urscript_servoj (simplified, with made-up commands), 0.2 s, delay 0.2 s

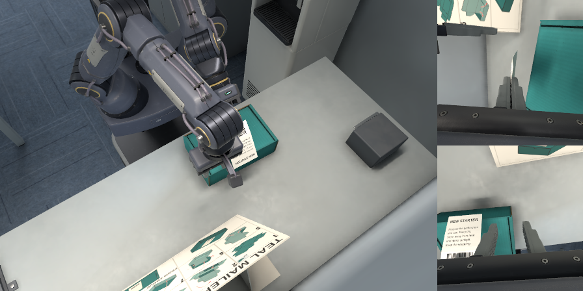R joints -47 48 -50 63 15 90 10, 526 -79 937, -9 0 -100, -8 -100 0, 40. L joints -99 39 -76 117 0 16 -63, 468 24 937, 74 -5 -67, -67 4 -74, 0. Torso joints 361. Base. Camera 819 -271 1689, -40 28 -88, 56 83 1
right: servoj([-0.8120, 0.8322, -0.8738, 1.0913, 0.2691, 1.5747, 0.1675])
right: rq_move(162)
left: servoj([-1.7263, 0.6844, -1.3225, 2.0425, -0.0013, 0.2847, -1.1005])
left: rq_move(254)
set_torso([0.361])
set_base([0.000, 0.000, 0.0000])

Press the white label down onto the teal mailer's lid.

right: servoj([-0.8069, 0.8368, -0.8722, 1.0849, 0.2710, 1.5769, 0.1666])
left: servoj([-1.7160, 0.6836, -1.3159, 2.0399, -0.0015, 0.2829, -1.1032])
left: rq_move(255)
set_base([-0.052, -0.002, 0.0001])
